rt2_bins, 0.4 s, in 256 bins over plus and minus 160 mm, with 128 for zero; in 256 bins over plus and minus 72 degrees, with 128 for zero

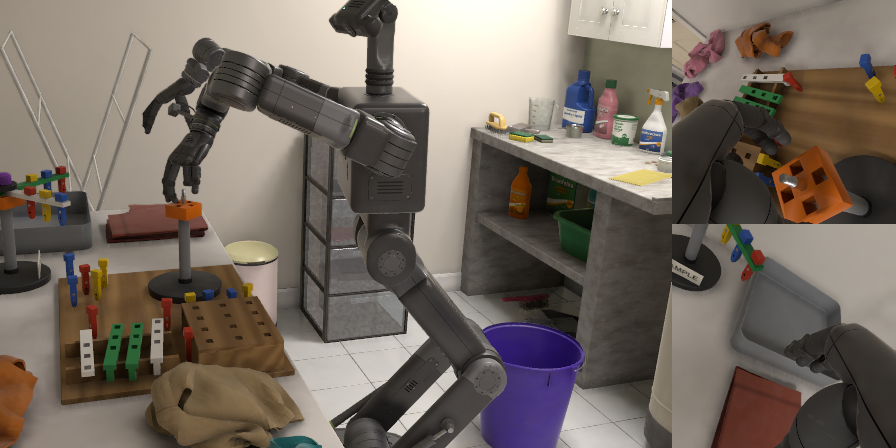R 498 -316 1126, 0 0 -100, 100 0 0, 96, tips 15 -12 123, 21 106 124, 4 106 125, -13 107 122, -28 104 102. L 444 29 1049, 0 0 -100, -54 -84 0, 71, tips 15 -4 125, 24 -90 126, 6 -90 126, -10 -40 66, -22 -39 59. Base. Camera 324 1787 1542, -12 -94 -30, -99 12 4

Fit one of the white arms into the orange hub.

0 128 128 128 128 128 128 0 128 128 128 128 128 128 128 128 128 128 128 128 128 128 128 128 128 132 128 128 128 67 128 128 128 128 128 128 128 128 128 128 128 128 128 128 128 128 128 128
